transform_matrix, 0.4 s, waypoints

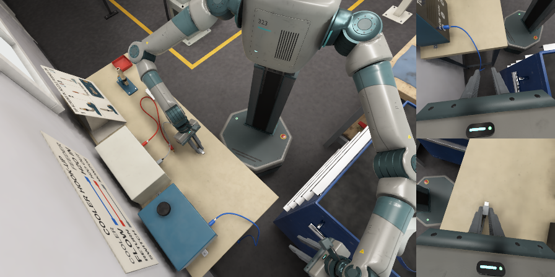R 482 -189 818, 9 40 -91, 97 -23 0, 17. L 707 349 981, -15 -40 -91, -94 35 0, 35. Base. Camera 819 123 1862, -35 -26 -90, -45 89 -7
right matrix: 0.209 0.973 0.094 0.482 0.888 -0.229 0.399 -0.189 0.410 0.000 -0.912 0.818; gripper: 0.017
left matrix: -0.319 -0.935 -0.154 0.707 -0.847 0.354 -0.395 0.349 0.424 0.004 -0.906 0.981; gripper: 0.035
base: 0.000 0.000 0.000

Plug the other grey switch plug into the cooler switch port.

right matrix: 0.205 0.975 0.088 0.491 0.894 -0.223 0.388 -0.186 0.398 0.000 -0.918 0.843; gripper: 0.000
left matrix: -0.319 -0.935 -0.154 0.707 -0.848 0.354 -0.394 0.349 0.423 0.004 -0.906 0.981
